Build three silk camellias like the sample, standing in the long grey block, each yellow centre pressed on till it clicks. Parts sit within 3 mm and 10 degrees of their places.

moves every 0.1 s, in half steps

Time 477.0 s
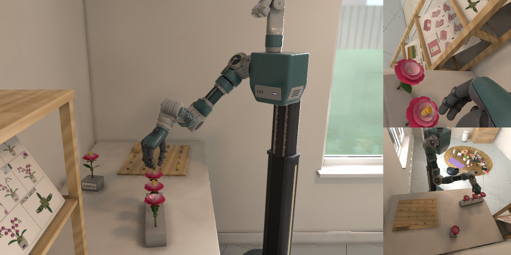C516 R467626554500600500434500425020t515529625i524564625m506565625r490540566l479539560e501607649

hold
R504498500
hold
R504496500
R504494500
R502492500
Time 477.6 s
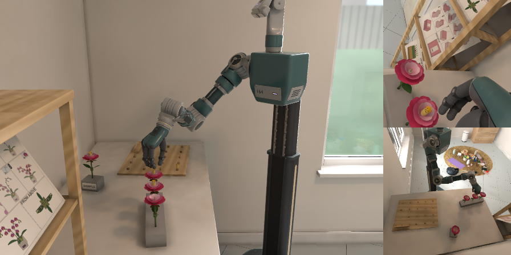C516 R467626555500600500434500425020t515529625i524564625m506565625r490540566l479539560e501607649

R502490500
R504484500
R504478500
R504484498
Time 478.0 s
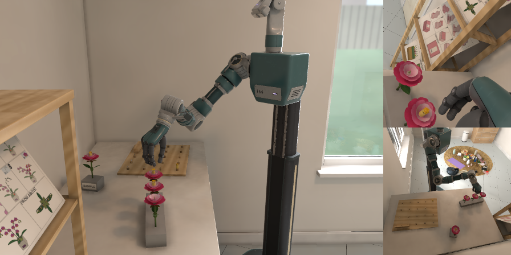C516 R467623555500600500434500425020t515529625i524564625m506565625r490540566l479539560e500606648

hold
hold
hold
R502500500
R502506498
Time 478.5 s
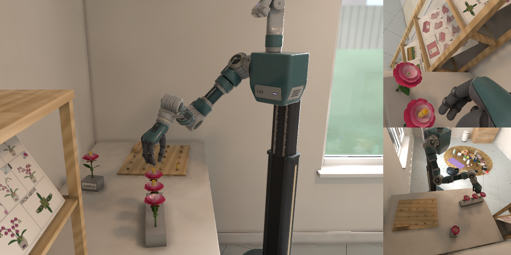C516 R467622554500600500434500425020t515529625i524564625m506565625r490540566l479539560e500605648

R502510498
R504510498
R502508498
R502510496
